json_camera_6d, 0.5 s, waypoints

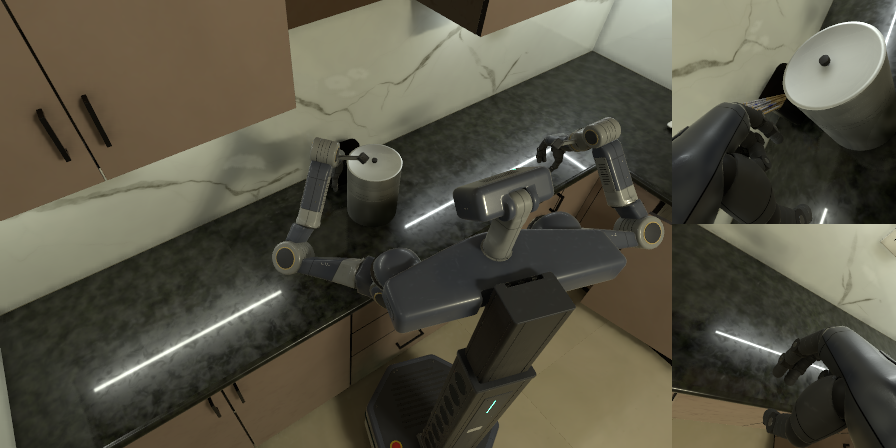R 669 -191 1425, 2 64 77, -26 -74 63, 32, tips 15 23 124, 24 71 126, 7 70 125, -10 40 66, -21 39 59. L 5 -145 1420, 2 64 77, -13 76 -63, 47, tips 15 -5 123, 15 -89 124, 7 -43 74, -10 -40 66, -22 -39 60. Base. Camera 1321, -2 -64 -77
{"right": {"position": [0.669, -0.191, 1.425], "rotation": [-0.966, 0.209, -0.151, -0.257, -0.737, 0.625], "gripper": 0.032, "thumb": [0.015, 0.023, 0.124], "index": [0.024, 0.071, 0.126], "middle": [0.007, 0.070, 0.125], "ring": [-0.010, 0.040, 0.066], "little": [-0.021, 0.039, 0.059]}, "left": {"position": [0.005, -0.145, 1.420], "rotation": [0.991, 0.089, -0.101, -0.133, 0.764, -0.631], "gripper": 0.047, "thumb": [0.015, -0.005, 0.123], "index": [0.015, -0.089, 0.124], "middle": [0.007, -0.043, 0.074], "ring": [-0.010, -0.040, 0.066], "little": [-0.022, -0.039, 0.060]}, "base": [0.000, 0.000, 0.000]}

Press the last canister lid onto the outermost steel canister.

{"right": {"position": [0.669, -0.191, 1.426], "rotation": [-0.966, 0.209, -0.152, -0.257, -0.737, 0.625], "gripper": 0.033, "thumb": [0.015, 0.023, 0.124], "index": [0.024, 0.071, 0.126], "middle": [0.007, 0.070, 0.125], "ring": [-0.010, 0.040, 0.066], "little": [-0.021, 0.039, 0.060]}, "left": {"position": [0.003, -0.144, 1.418], "rotation": [0.991, 0.090, -0.101, -0.134, 0.761, -0.635], "gripper": 0.047, "thumb": [0.015, -0.005, 0.123], "index": [0.015, -0.090, 0.124], "middle": [0.007, -0.044, 0.073], "ring": [-0.010, -0.040, 0.066], "little": [-0.022, -0.039, 0.060]}, "base": [0.000, 0.000, 0.000]}
